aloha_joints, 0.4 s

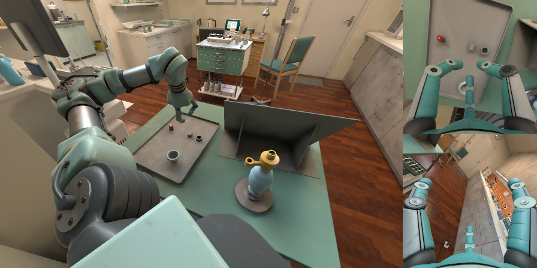R joints -2 126 -81 117 36 103 46, 295 -500 235, 90 43 -7, 42 -83 37, 142, tips 0 -82 147, 71 41 147, -71 41 147. L joints 123 92 -109 119 -139 118 -37, 367 525 168, 22 18 -96, 91 -40 13, 30, tips 0 23 147, 20 -12 146, -20 -12 146. Torso joints 305. Base. Head 50 42. Camera 76 64 547, 48 57 -67, 77 -64 0
[2.153, 1.598, -1.909, 2.070, -2.425, 2.060, -0.651, 0.21, 0.000, 0.023, 0.147, 0.020, -0.012, 0.146, -0.020, -0.012, 0.146, -0.040, 2.202, -1.422, 2.043, 0.637, 1.790, 0.811, 1.00, 0.000, -0.082, 0.147, 0.071, 0.041, 0.147, -0.071, 0.041, 0.147, 0.305, 0.000, 0.000, 0.000, 0.872, 0.734]

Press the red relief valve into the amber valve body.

[2.214, 1.694, -2.115, 1.826, -2.466, 1.857, -0.159, 0.21, 0.000, 0.023, 0.146, 0.020, -0.012, 0.146, -0.020, -0.012, 0.146, -0.037, 2.201, -1.422, 2.043, 0.638, 1.786, 0.814, 1.00, 0.000, -0.082, 0.147, 0.071, 0.041, 0.147, -0.071, 0.041, 0.147, 0.305, 0.000, 0.000, 0.000, 0.870, 0.734]
